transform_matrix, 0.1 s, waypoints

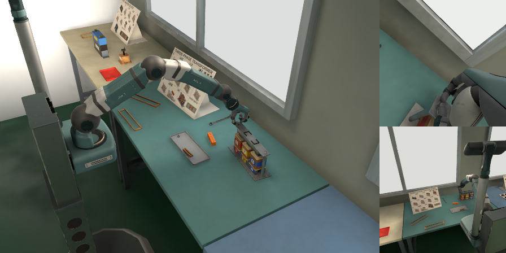R 763 -106 996, -4 -1 -100, 99 -14 -3, 3, tips 14 34 107, 19 58 109, 6 45 62. Base. Camera -128 -1201 1994, 39 71 -59, 87 -49 -1
matrix: 0.142 0.989 -0.036 0.763 0.990 -0.143 -0.014 -0.106 -0.019 -0.034 -0.999 0.996; gripper: 0.003; thumb: 0.014 0.034 0.107; index: 0.019 0.058 0.109; middle: 0.006 0.045 0.062
base: 0.000 0.000 0.000

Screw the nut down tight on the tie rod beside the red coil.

matrix: 0.144 0.989 -0.037 0.762 0.989 -0.144 -0.010 -0.107 -0.016 -0.035 -0.999 0.994; gripper: 0.010; thumb: 0.014 0.028 0.108; index: 0.018 0.064 0.109
